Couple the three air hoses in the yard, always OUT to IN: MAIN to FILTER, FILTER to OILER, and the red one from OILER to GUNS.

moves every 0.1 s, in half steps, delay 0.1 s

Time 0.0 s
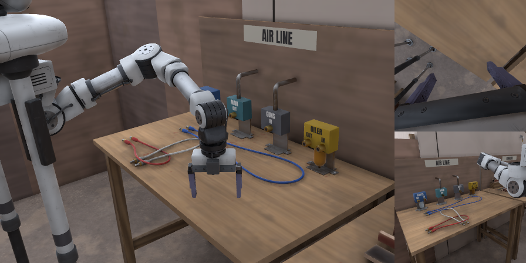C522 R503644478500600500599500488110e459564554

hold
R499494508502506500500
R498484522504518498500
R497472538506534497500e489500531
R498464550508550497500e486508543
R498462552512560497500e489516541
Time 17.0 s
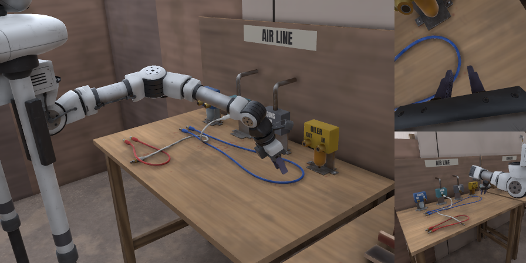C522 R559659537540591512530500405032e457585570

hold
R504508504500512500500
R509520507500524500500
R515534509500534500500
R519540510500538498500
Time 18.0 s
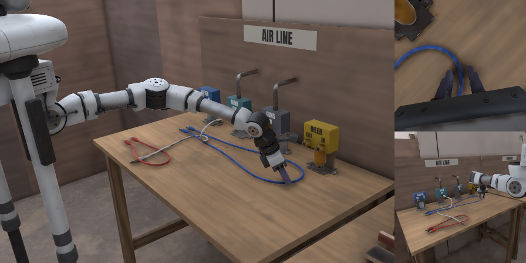C522 R564672539542591501504500400032e458595570

hold
R500500500
hold
hold
hold
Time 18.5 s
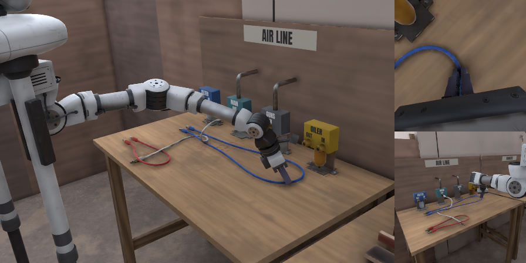C522 R565672539542591502504500400006e458596569

hold
R499486490
R498466478
R496434457
R493408441500502500500e507442485
R490398427500504500500e506434478
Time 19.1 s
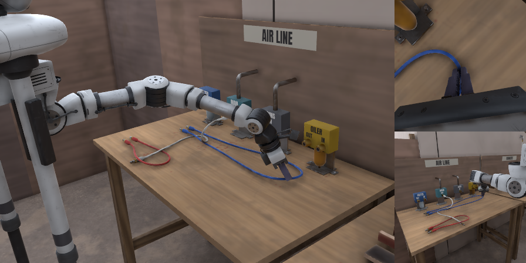C522 R564667536542591502504500400006e458592569

R489398419500508500500
R487402413500512500500
R486408408500512500500
R484414404500514500500
R482420398500516500500
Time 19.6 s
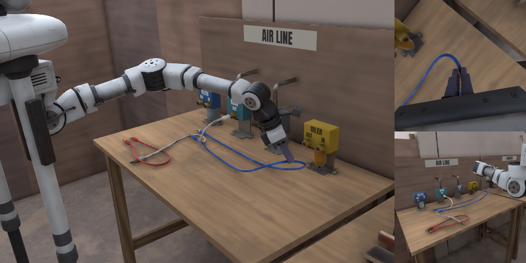C522 R561640515543590499497500400006e460576561

R481426394500516502500
R479432390500516502500
R477440386500516500500
R474448383500516498500
R470458381500516500500
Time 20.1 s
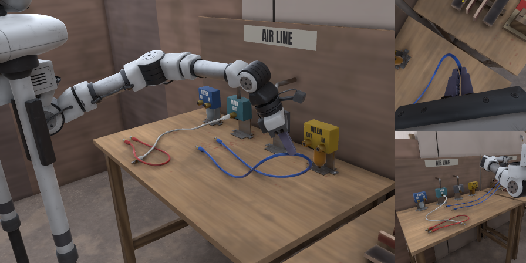C522 R556619484541591492481500402006e463568546

R464476383500516500500
R455514394500516500500
R449552417498516500500
R451590458498514500500
R456614496500510500500
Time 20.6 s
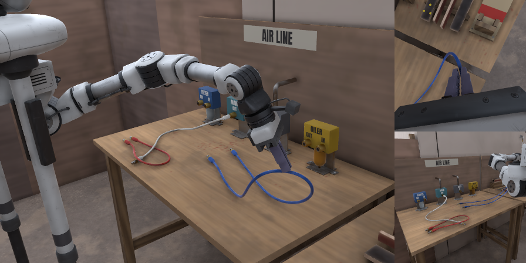C522 R545618455540591486467500406006e464567533

R460624517500508500500
R464624525
R468624525
R472620524
R480606518
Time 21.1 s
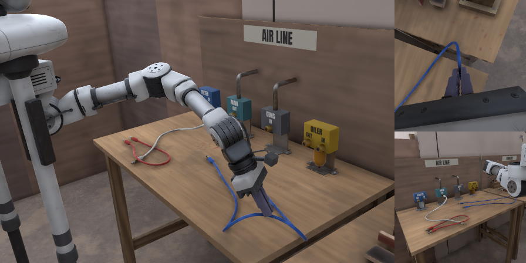C522 R535647457540590484461500408006e466578543

R487586511
R494558505
R498534502500500500526
R500512500
R500504500
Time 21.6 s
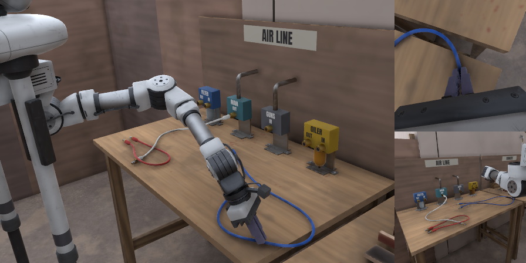C522 R531670460539590484461500408006e467588545

hold
hold
hold
hold
hold
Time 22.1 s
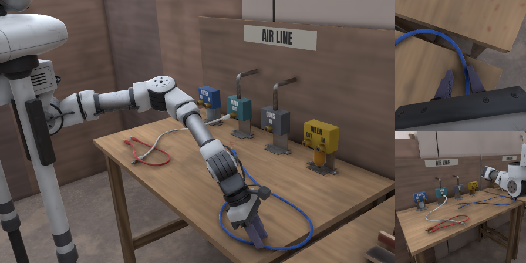C522 R531671460539590484461500408032e467588545

hold
hold
R492484501
R482466502e495470512
R463440511502506500500e488446527
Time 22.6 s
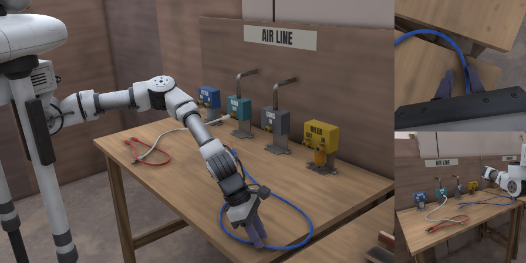C522 R530670460539591484461500408032e467587545

R446422526504510498500e478434548
R434428551506516497500
R429446576508522497500
R430468594508526499500
R433486603504530500500
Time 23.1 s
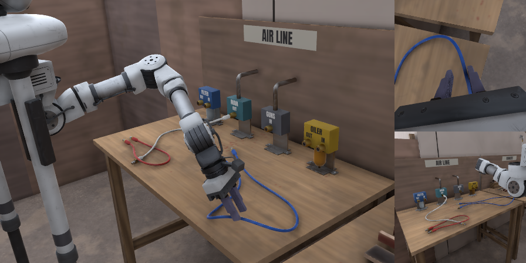C522 R516653471540590483451505413032e460572560

R437496607502534500500
R437498609500536500500e413484609
R437500609500538500500
R437500607500540500500
R437500607500542500500
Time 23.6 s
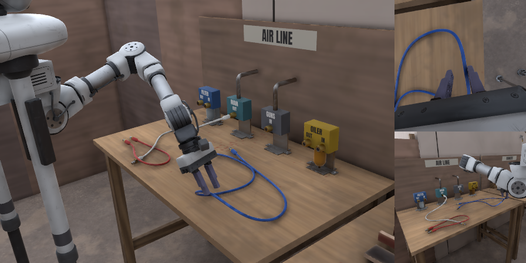C522 R499650499534590473427507432032e438566589

R439500607498542500500
R439498607498544502500
R437498609498544502500
R437498609498546502500
R437500609498546504500
